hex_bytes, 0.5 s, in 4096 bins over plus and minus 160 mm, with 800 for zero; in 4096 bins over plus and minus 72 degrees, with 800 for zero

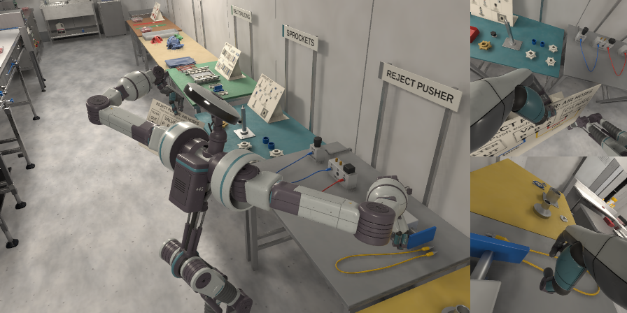R 613 1179 1186, -1 100 -1, 2 -1 -100, 17, tips 24 32 133, 25 84 136, 9 55 93. L -388 878 1992, 8 71 -70, -65 -50 -57, 0, tips 27 -48 153, 26 -65 154, 6 -62 153. Base. Camera 1240, -3 51 86, 100 6 0

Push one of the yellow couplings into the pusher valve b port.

8D983E9B07FF8007B3DB0800800800800800800800800800800800800800800800FFF7DD8128137F883E7D68007E5812800800800
